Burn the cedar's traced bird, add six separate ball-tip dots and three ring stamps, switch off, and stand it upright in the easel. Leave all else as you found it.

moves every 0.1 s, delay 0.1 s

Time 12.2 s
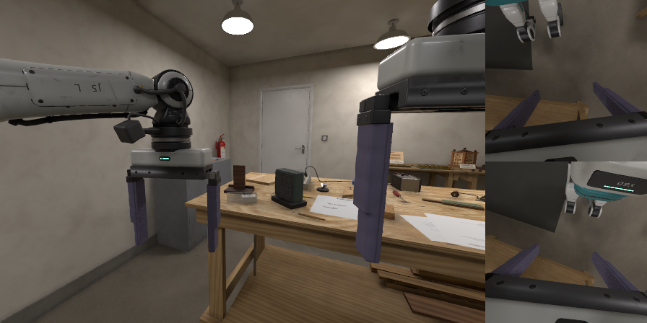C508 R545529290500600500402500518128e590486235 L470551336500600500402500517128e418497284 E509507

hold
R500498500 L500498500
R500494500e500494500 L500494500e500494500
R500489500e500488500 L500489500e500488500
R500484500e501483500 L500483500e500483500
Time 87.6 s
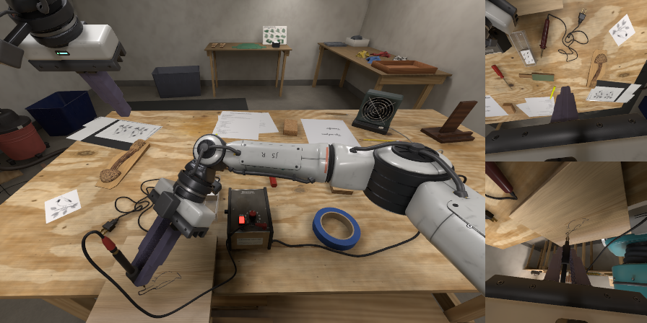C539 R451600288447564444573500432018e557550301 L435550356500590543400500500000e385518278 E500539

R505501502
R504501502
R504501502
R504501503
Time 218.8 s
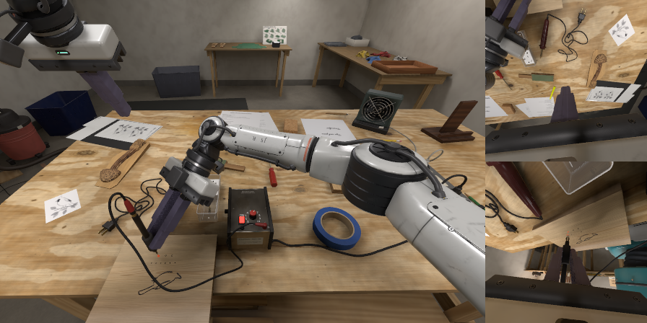C539 R452600305448564443573500432018e548550300 L435550356500590543400500500000e385517277 E500539

hold
hold
hold
hold
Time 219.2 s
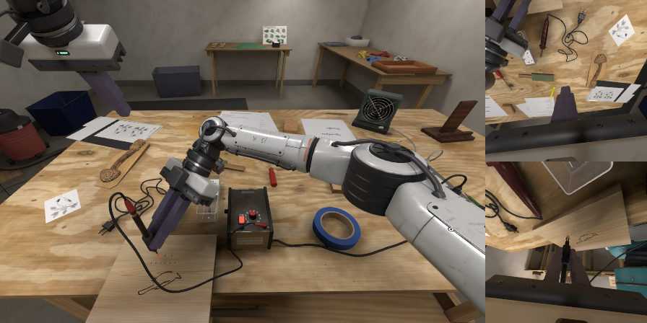C539 R452600305448564443573500432018e548550300 L435550356500590543400500500000e385517277 E500539

hold
hold
hold
hold
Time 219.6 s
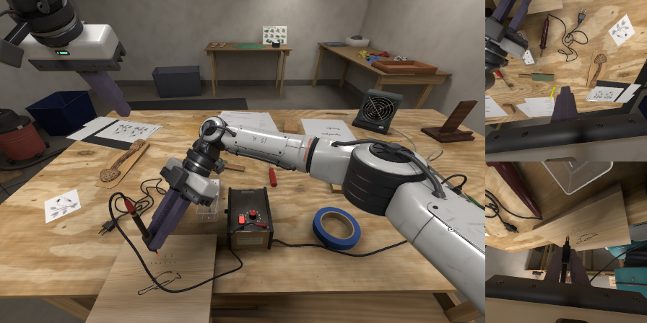C539 R452600305448564443573500432018e548550300 L435550356500590543400500500000e385517277 E500539

R500500501
R500497501
R500496500
hold
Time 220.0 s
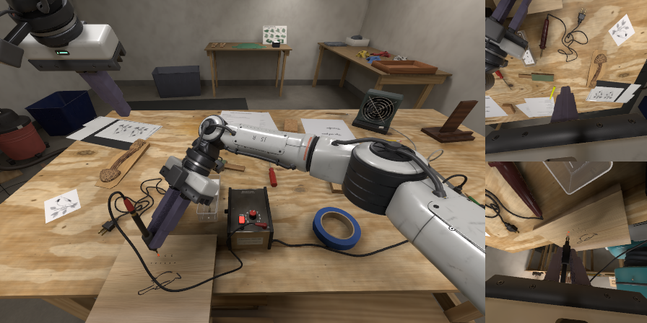C539 R452599305448564444573500432018e548549300 L435550356500590543400500500000e385517277 E500539

hold
hold
hold
R502487502501500500500
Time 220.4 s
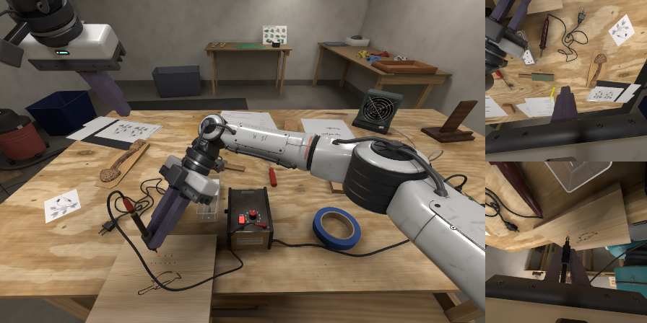C539 R452599305448564444573500432018e548549300 L435550356500590543400500500000e385517277 E500539

R506475506503500500500
R516473516508499499500
R527477526514498498500 L502501498
R536484535519498497500 L514508492
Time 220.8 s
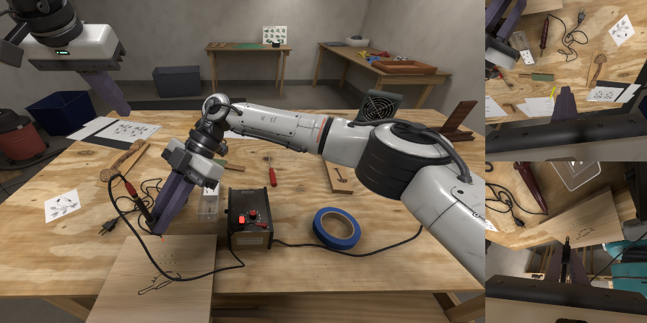C539 R459588311450572452574507433018e554540301 L435550355500590543400500500000e385517277 E500539

R542490540522497496500 L527516485
R545494543524496496500 L539522479e506499506
R546496545524496494500 L545526475e511497510
R546498546524495493500 L549528472
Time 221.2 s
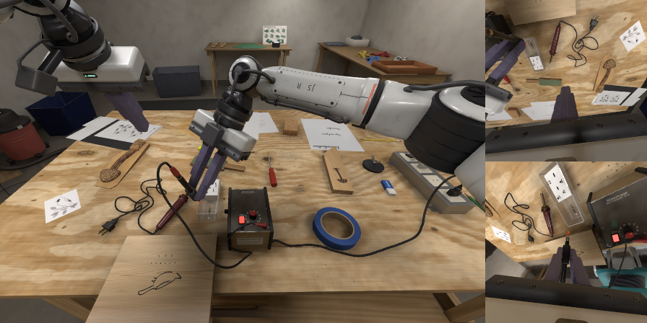C539 R478585330457588478578524443018e567529300 L450560347500590544400500500000e388517280 E500539

R546499546524495492500 L550530471
R547501545523495491500 L551531472
R547503545523495491500 L551530472
R547505545522495490500 L551529471
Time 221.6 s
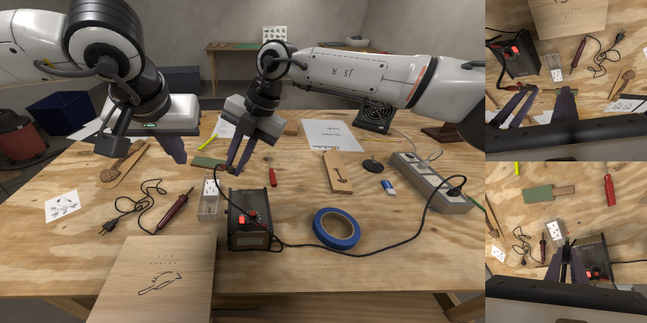C539 R502586352472595512587530461018e577523296 L475575332499590543400499500000e399517289 E500539

R547506545522495489500 L551530471e540498521
R546508545521495488500 L549531473e545501520
R546508545521495487500 L545531475
R546510544520496486500 L535533480
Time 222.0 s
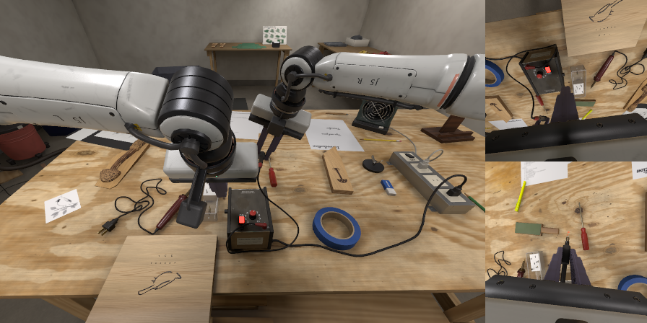C539 R520589369486592536594524476018e585522294 L494586321499590543400499500000e419518297 E500539

R546512542520496486500 L523533486
R544514540518496486500 L511525493
R541514538516497486500e504506500 L503514498
R533512531514498488500e500504501 L500508500
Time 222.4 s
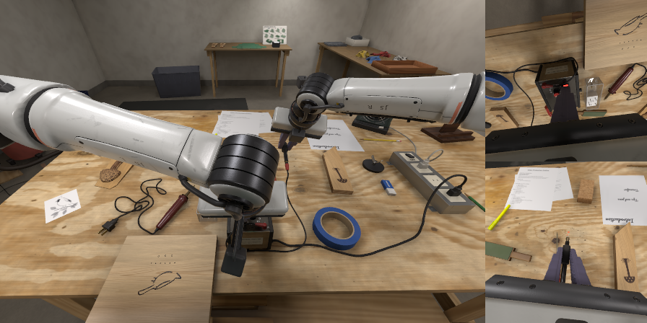C539 R540595386503580559599507486018e589524293 L500597317500590544400500500000e427523300 E500539

R524509523511498491500 L499508500
R513506513506499495500
L499503502
L499495502
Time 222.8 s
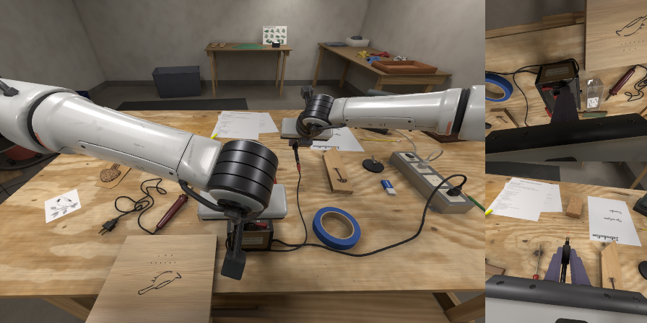C539 R547597393508573567599500488018e589525293 L500597317500590543400500500000e427523301 E500539

L499485502
L500480501
L500483500
L500491500
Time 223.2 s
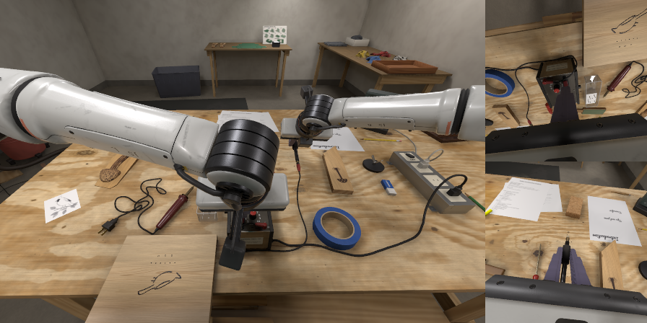C539 R547597392508574567599500488018e589525293 L500590317500590543400500500000e426520299 E500539

L500497501
hold
hold
L503496501496501500526
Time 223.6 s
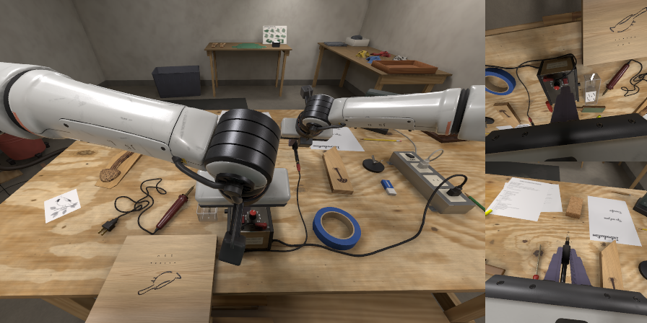C539 R547597392508574567599500488018e589525293 L500590317500590543400500500000e426519299 E500539

L507493503491503501500
L510491504485506502500
L510491503481508502500
L509491502481509501500
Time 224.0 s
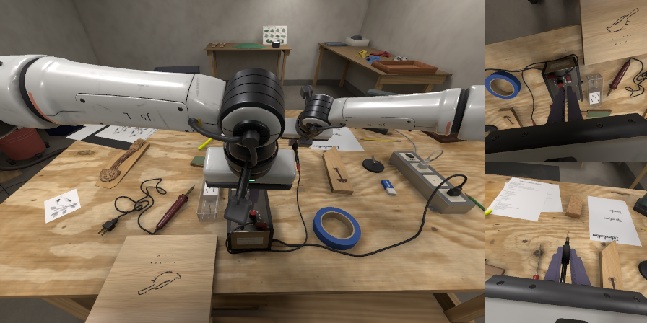C539 R547597392508574567599500488018e589525293 L503586319500597523400498508026e428520300 E500539

L508492501482508501500
L505494500485507501500
L504496500490505500500
L502498500495502500500
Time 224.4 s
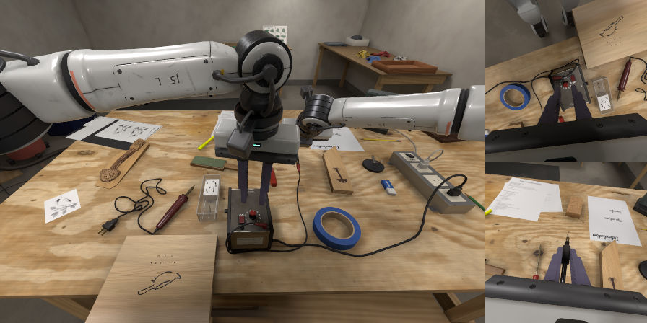C539 R547597392508574567599500488018e589525293 L506583319500600501402500519026e433523301 E500539

hold
hold
L499516500
L499531501
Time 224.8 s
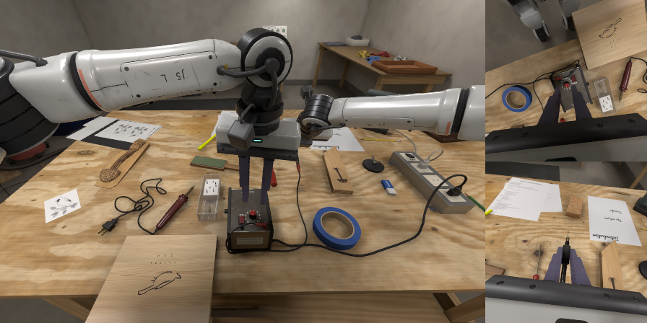C539 R547597392508574567599500488018e589525293 L506588319500600499402500519026e434525301 E500539

L500533501
L500526500
L500515500
hold
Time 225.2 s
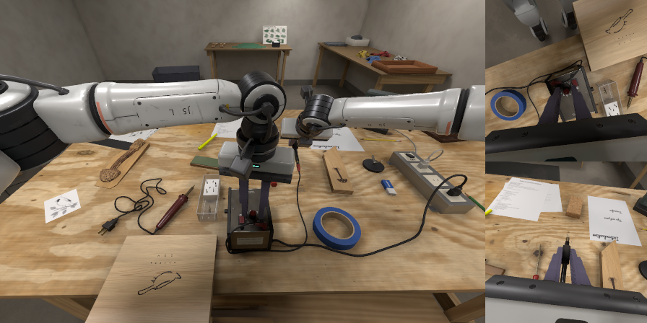C539 R547597392508574567599500488018e589525293 L506597319500600499402500519026e433530302 E500539

L500500500
hold
L500500500501501500474
hold
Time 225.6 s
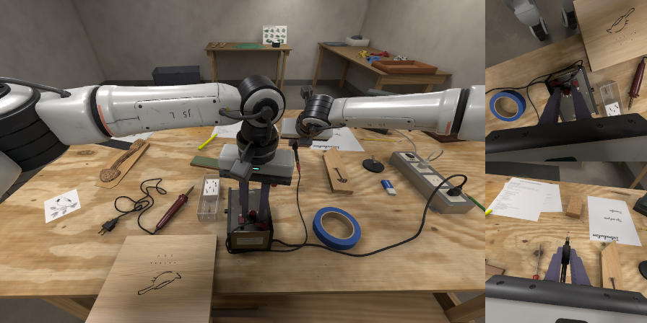C539 R547597392508574567599500488018e589525293 L506597319500600500402500520026e433530302 E500539

L500500500500500500500
hold
hold
hold
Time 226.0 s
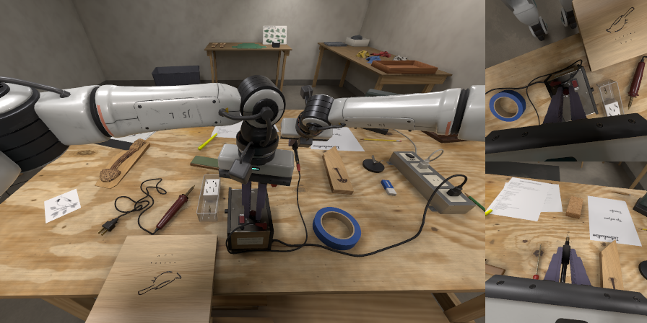C539 R547597392508574567599500488018e589525293 L506597319500600500402500520015e433530302 E500539

hold
hold
L500500500500480500500
L500500500500460500500
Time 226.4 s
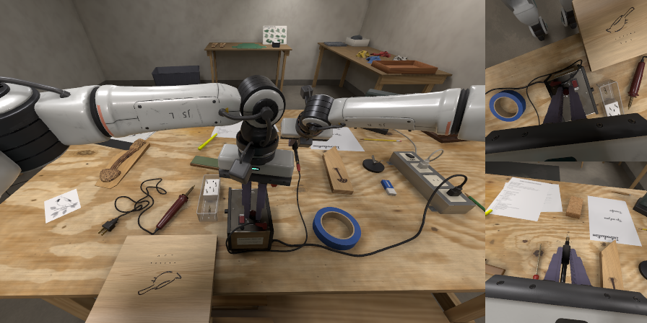C539 R547597392508574567599500488018e589525293 L506597319500600500400500508015e433530302 E500539

L500500500500453500500e500493499
L500500500500453500500
L500500500500453500500
R500500500 L500500500500453500500
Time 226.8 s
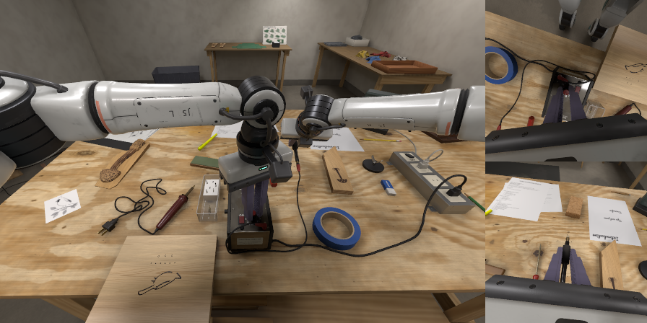C539 R547597392508574567599500488018e589525293 L506597319500600500419500442015e433528302 E500539

L499500500500452500500
L499500499500452500500
L499500499500452500500
L499500499500453500500
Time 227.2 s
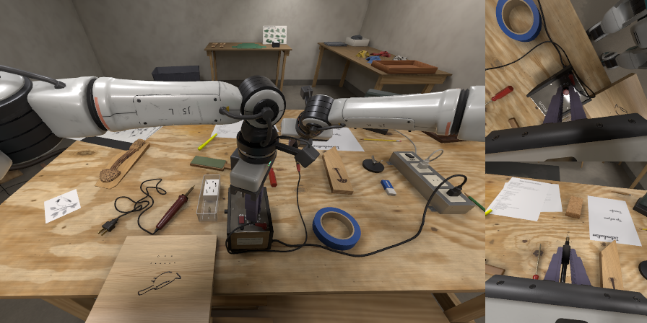C539 R547597392508574567599500488018e589525293 L506597319500600500486500401015e433526302 E500539

L499500499500453500500e500491498
L499500498500452500500
L499500498499452500500
L499500498499453500500
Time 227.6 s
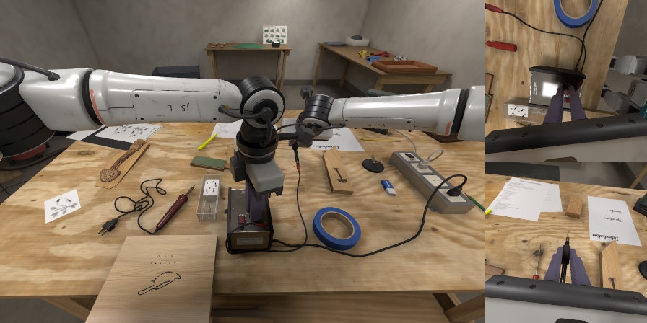C539 R547597392508574567599500488018e589525293 L506597319501600500547500411015e433523301 E500539

L499500498499453500500
L499500497499456500500
L499500497499472500500
hold
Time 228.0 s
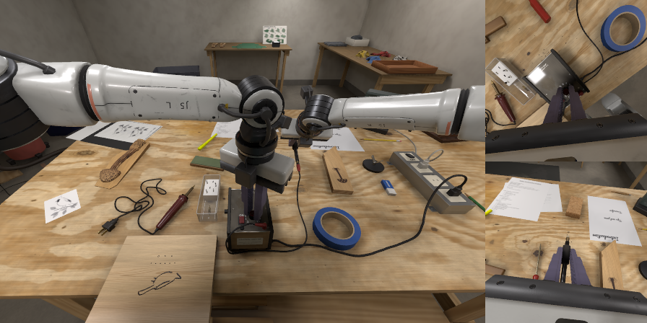C539 R547597392508574567599500488018e589525293 L506597319501600501588500452015e433521300 E500539

hold
hold
L500500497499500501511
hold
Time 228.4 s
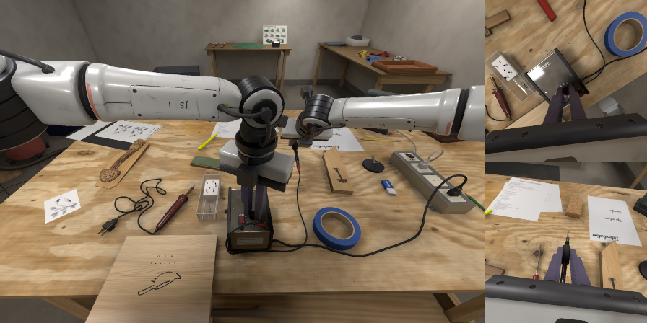C539 R547597392508574567599500488018e589525293 L506597319500600501588500453015e434521300 E500539

L500500497499500500500
hold
hold
hold
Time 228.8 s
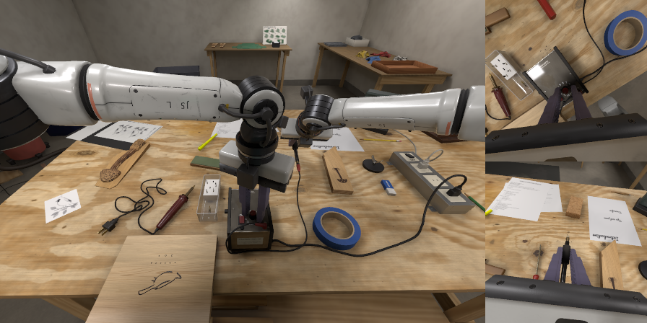C539 R547597392508574567599500488018e589525293 L506597319500600500589500454026e434521300 E500539

hold
hold
L500495500
L500487500
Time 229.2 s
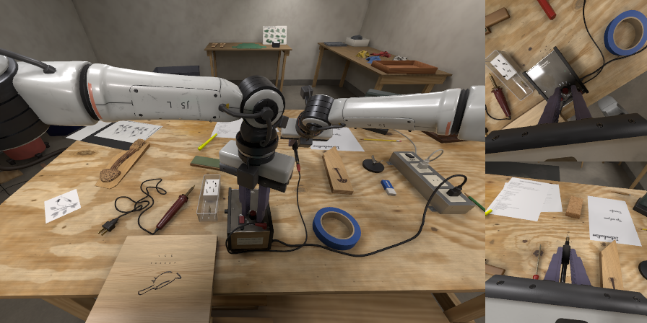C539 R547597392508574567599500488018e589525293 L506597319500600500588500453026e434521300 E500539

L500482500
L499482500
L499487501
L500494500
